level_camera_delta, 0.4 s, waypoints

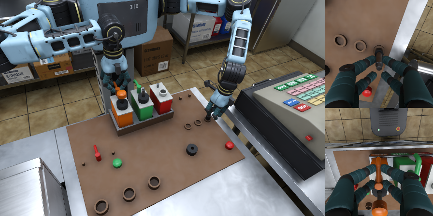R -124 520 553, -1 100 -2, 90 2 43, 5, tips 18 -11 129, 19 10 129, -19 14 130, -19 -15 130. L 281 632 542, 0 100 0, 74 0 67, 9, tips 18 13 131, 19 -12 132, -19 -12 131, -19 13 131. Base. Camera 703, 7 75 66, 100 -9 0

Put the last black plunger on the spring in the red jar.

R500514500500500500495t500508497i500488494m500481491r500518492 L500500500500500501491t500484491i500526484m500525486r500476486 B500501500
